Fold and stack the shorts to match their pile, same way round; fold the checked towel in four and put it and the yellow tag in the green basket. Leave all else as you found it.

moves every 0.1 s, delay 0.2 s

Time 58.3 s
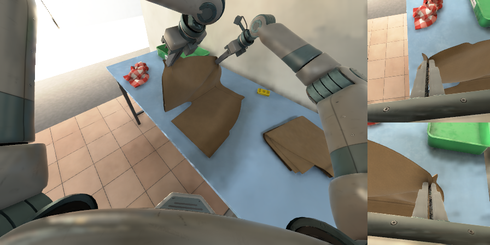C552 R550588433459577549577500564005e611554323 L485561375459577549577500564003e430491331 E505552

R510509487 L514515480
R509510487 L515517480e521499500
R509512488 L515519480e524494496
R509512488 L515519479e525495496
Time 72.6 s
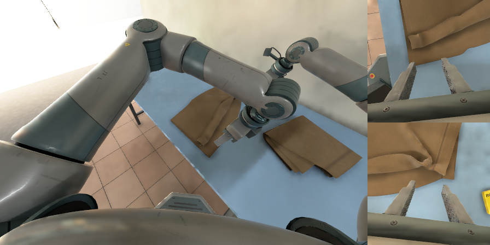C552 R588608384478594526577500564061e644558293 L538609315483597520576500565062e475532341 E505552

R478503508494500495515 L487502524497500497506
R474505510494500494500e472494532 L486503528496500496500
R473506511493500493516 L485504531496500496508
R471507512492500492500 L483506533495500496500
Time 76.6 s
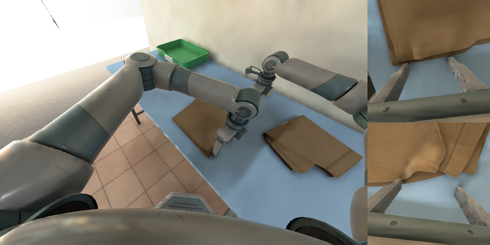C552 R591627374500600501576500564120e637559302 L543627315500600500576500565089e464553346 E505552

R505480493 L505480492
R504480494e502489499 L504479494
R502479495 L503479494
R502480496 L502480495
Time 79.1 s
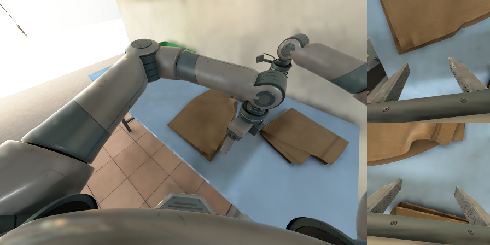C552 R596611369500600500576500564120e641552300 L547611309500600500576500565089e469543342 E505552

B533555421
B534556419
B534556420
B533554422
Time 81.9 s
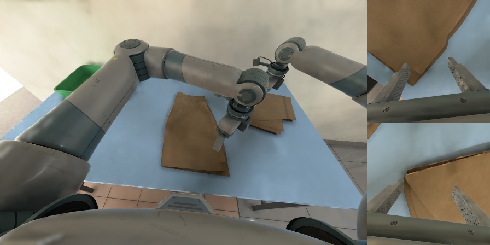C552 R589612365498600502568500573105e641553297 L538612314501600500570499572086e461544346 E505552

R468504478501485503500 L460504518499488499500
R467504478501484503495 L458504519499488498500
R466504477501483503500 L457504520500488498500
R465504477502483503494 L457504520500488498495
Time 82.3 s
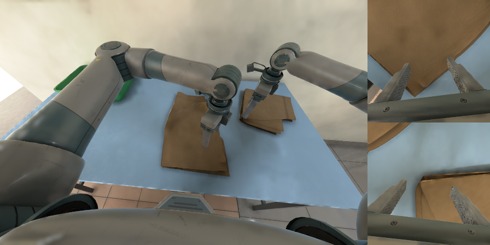C552 R579613358494600503555500584095e642555296 L526613320503600499560499580082e446546349 E505552

R464504476502483504500e495504505 L456504520499487499500
R464504476502483504495 L456505520499487499500
R465504476502483504500 L456505520499487499500
R466504477502483504495 L457505520499487498496
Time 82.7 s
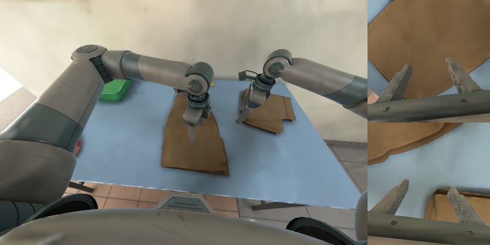C552 R567615351490599504536500593084e641557297 L511615327506600499547499588077e428548348 E505552

R467504478502484503500 L458504520499488498500
R468504479501485503496 L460503519500488499500
R470504479501486503500 L463503517500489499500e460500486
R473503481501486503497 L466503516500490499497
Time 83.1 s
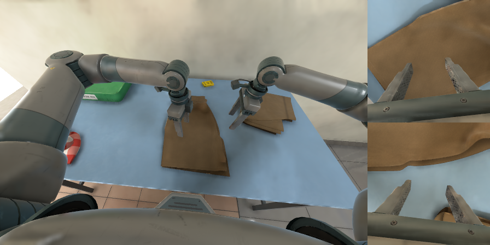C552 R556617343485599504517498598075e640559299 L497617335508600498533499594073e409551345 E505552

R476502482501487503500e492503508 L469503514499491499500
R477501485501489502500e493502508 L472502513499492499500
R481502487501491502500 L476502511500493499500
R485503489501493501500 L480502509500494499500
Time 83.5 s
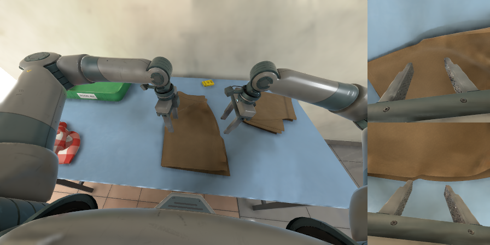C552 R547618337481598503501497600072e637561302 L486617340510600499522499598070e396550340 E505552

R491501492501495501500 L488501505
R495500496500498501497 L494500502
hold
hold
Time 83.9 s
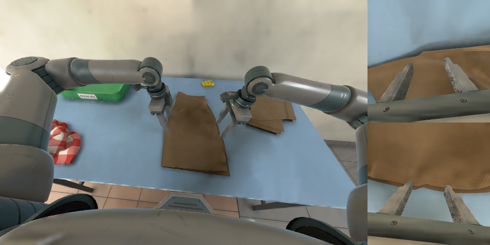C552 R542619334480598502494496600072e635562304 L480619343511599499516499599070e388551336 E505552

R500499499500500500500
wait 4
L501499499
hold
hold
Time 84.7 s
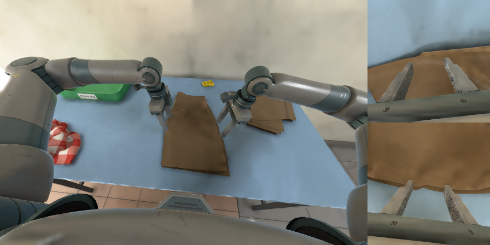C552 R542619334479598502493497600069e635562304 L479619344511599499516499599070e388551336 E505552

hold
R499502499 L500502499
R499506499501499500500 L500505499500499500500
R499510499 L500510499
R500512499501498500500 L501512499
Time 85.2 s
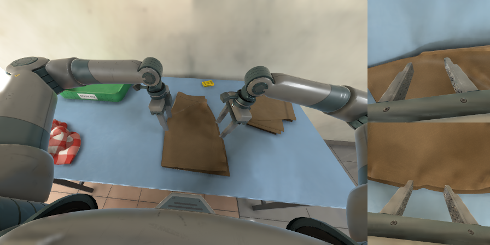C552 R542619334479598502493496600069e635562304 L480619344511599499515499599070e388551336 E505552

R500514499500498500500 L501514499500499500500e504522500
R500515499500498500500 L501515499500498500500e502534498
R499515499500498500500 L500516499e503537497
R499514499501498500500 L500515499500498500500e501533496
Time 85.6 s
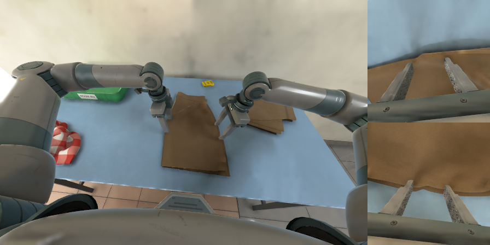C552 R542624334479598502491496600069e635565303 L480624344510599499514500599070e388555336 E505552

R499512499501498500500 L500513499e503525497
R499510499 L500510499e503517498
L500506499e503511499
R500504499
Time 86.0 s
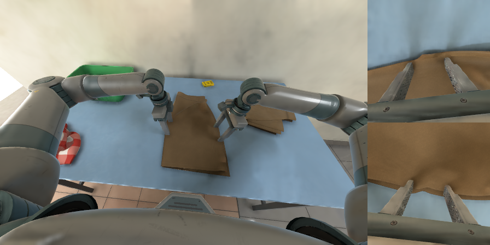C552 R541629334479598502489495599069e635568303 L480628343511599499512500599070e389566335 E505552

hold
hold
R500500499
R500496499501499500500 L499502499
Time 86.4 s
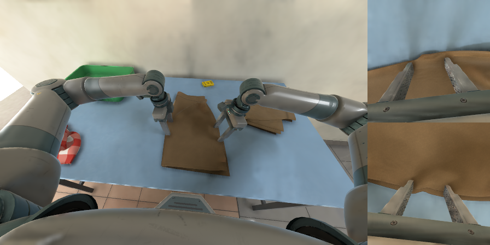C552 R541629334479598502488496599069e634568303 L480629344511599500512499599070e389568335 E505552

R501495499502497503500
R503496499503495507500
R503500499
R502503499
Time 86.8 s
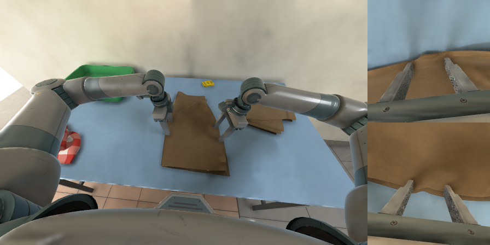C552 R542628334478597502487495599069e635568303 L480629344511599500512499599070e389568335 E505552

R500504500
R499504500
hold
R499504500501500501495 L499502499499500500494
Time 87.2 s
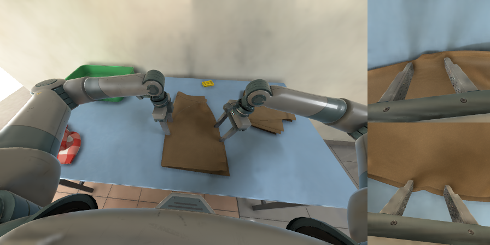C552 R542629334473596503484493598069e638569299 L480629344511599500512499599070e389568335 E505552

R499504500501500501500
hold
hold
hold
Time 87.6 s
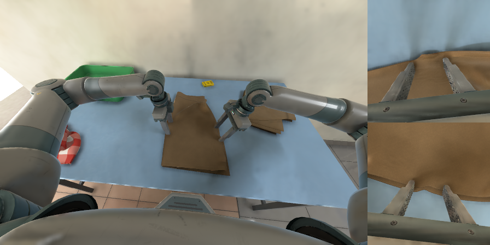C552 R542629334473596502484494598065e638569299 L480629344511599500512499599065e389568335 E505552

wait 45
R500504500501500500494 L499502498499499501494
hold
hold
L499501499499500500500
hold
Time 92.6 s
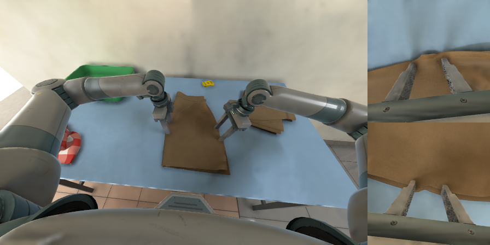C552 R542629334473596501484494599059e638569299 L480629344511599500512499599059e389568335 E505552

hold
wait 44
R499504500502500500494 L499502499499500500494
hold
hold
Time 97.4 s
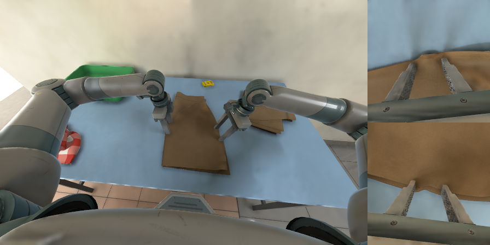C552 R542629334473596501484494599059e638569299 L480629344511599500512499599059e389568335 E505552

L499501498499500500497
L499501498499500500490
hold
L500501498499500500509
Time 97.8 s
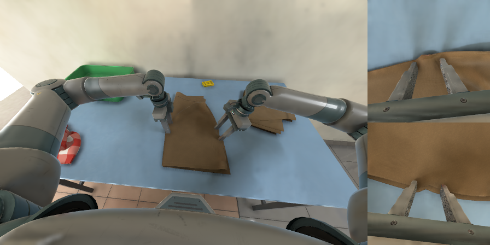C552 R542629334473596502484494598053e638569299 L480629344511599500512499599043e389568335 E505552

hold
hold
hold
hold
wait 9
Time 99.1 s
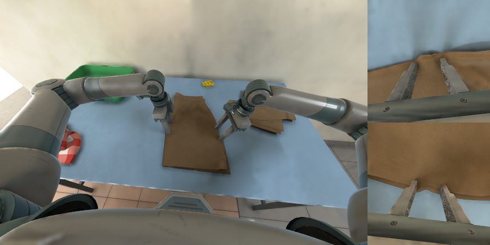C552 R542629334473596502484494598053e638569299 L480629344511599499512499599052e389568335 E505552

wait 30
R500504500501501500494 L499501499500500500494
hold
hold
hold
hold
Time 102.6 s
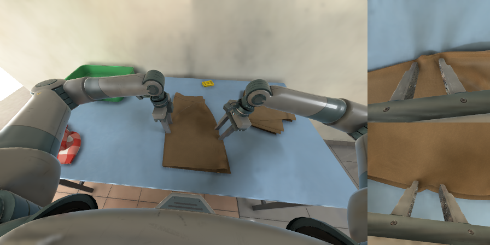C552 R542629334473596502484494599047e638569299 L480629344511599500512499599046e389568335 E505552

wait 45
R499503500501500500494 L500501499499500500494
hold
hold
hold
hold
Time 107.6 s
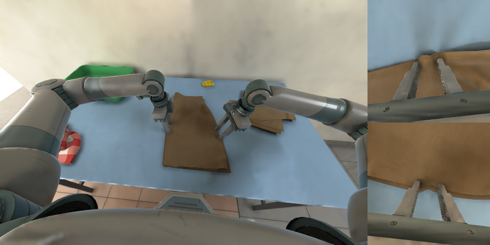C552 R542629334473596502484494599041e638569299 L480629344511599500512499599041e389568335 E505552

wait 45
R499503500501500500494 L499501499499501500494
hold
hold
R500503500501500500497 L500501499500500500500
hold
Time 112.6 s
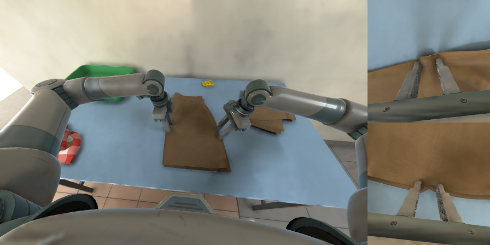C552 R542629334473596502484494599035e638569299 L480629344511599499512499599035e389568335 E505552

hold
hold
R499503501501500500497 L499501499499500500494
hold
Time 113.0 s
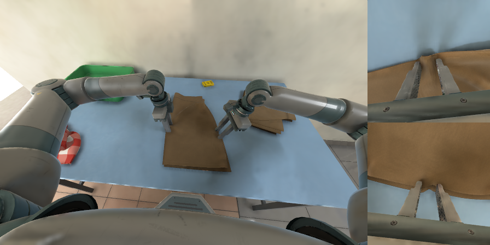C552 R542629334473596502484494598033e638569299 L480629344511599500512499599035e389568335 E505552

R499503501501501500497
R500503500
R500503500501500500496 L499501498500500500494
hold
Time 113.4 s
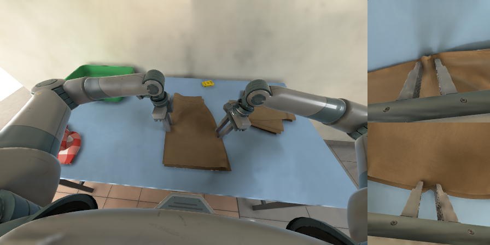C552 R542629334473596502484494598027e638569299 L480629344511599499512499599029e389568335 E505552

R500503500501500500494 L499501498500500500494
hold
R500503500501500500494 L500501499499500501493
hold
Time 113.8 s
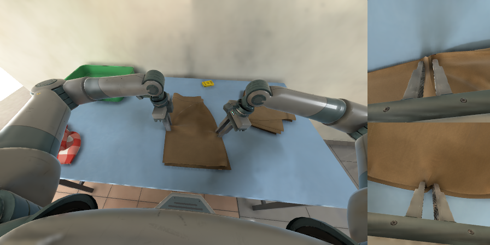C552 R542629334473596502484493598018e638569299 L480629344511599500512499599018e389569335 E505552

hold
hold
hold
R499502500500501500496 L499502499500500500494
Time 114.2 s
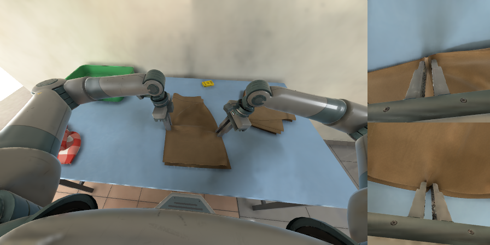C552 R542629334473596502484493598013e638569299 L480629344510599499512500599014e390568335 E505552

hold
R500502499500500500497 L499502499
hold
L499502499500500500495
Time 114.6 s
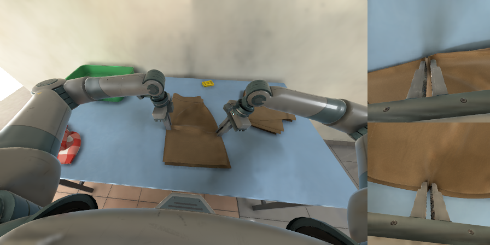C552 R542629334472596503484493599005e638569299 L480629344510599499512499599010e389568335 E505552

hold
hold
R500503499500501499490
hold
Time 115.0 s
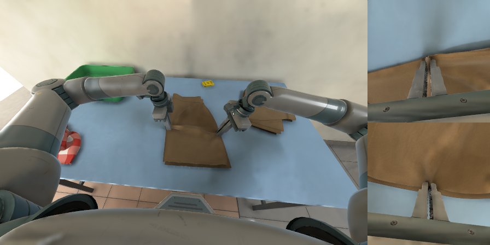C552 R542629334472596503484493598005e638569298 L480629344510599500512499599008e389568335 E505552

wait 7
R500501499 L499500499
R500496499e499493501 L499495499e500494500
R500488499e499485501 L499487499e500486500
R500477499e499477501 L500477499e500478500
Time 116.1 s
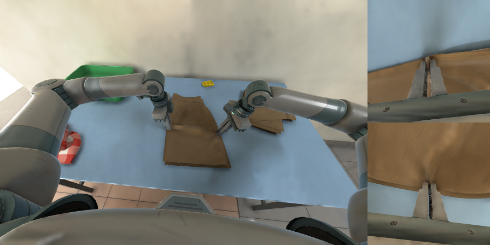C552 R542629334472596503484492598004e638569298 L480629344510599500512499599008e389568335 E505552

R500469499e499472501 L500469499e501472501
R500466499e499470501 L500466499e501470501
R500467499e499470501 L500467499e500470501
R500469499e499471501 L500469499e500471500
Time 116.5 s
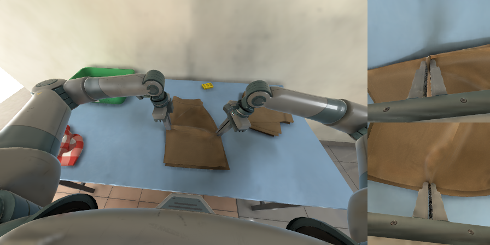C552 R542629334473596503485493599004e638569298 L480629343510599499512499599008e389568335 E505552

R500470499e499472501 L499470499e500472500
R500471499e499473501 L499471499e500473500
R500473499e499474501 L499473499e500474500
R499475499e499476501 L500475499e500475500
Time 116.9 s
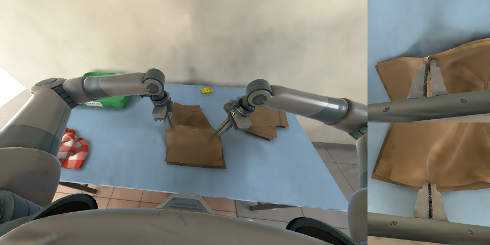C552 R542628334473596503484493599004e638567298 L480628343510599499512499599008e389567335 E505552

R499476500e499476500 L500476499e500476500
R499479500e499477500 L500479499e500478499
R500486499 L500486499e499485499
hold
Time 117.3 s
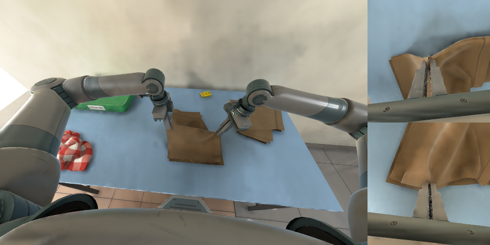C552 R542628334473596503485493599004e638567298 L480628343510599499512499599008e389566335 E505552

hold
hold
hold
hold
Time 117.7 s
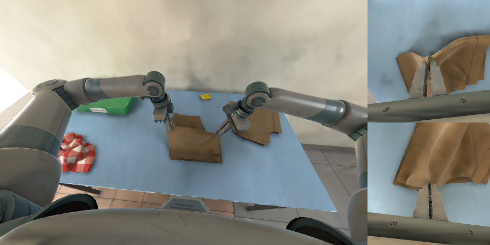C552 R542631334473596503485493599004e638570298 L480630343510599499512499599008e389569335 E505552

R500498499
R500494499500501500500 L499494499
R500490498499503499500 L499490499500501500500
R499485498499506499500 L499485499
R499483497499507499500 L499483499499502500500
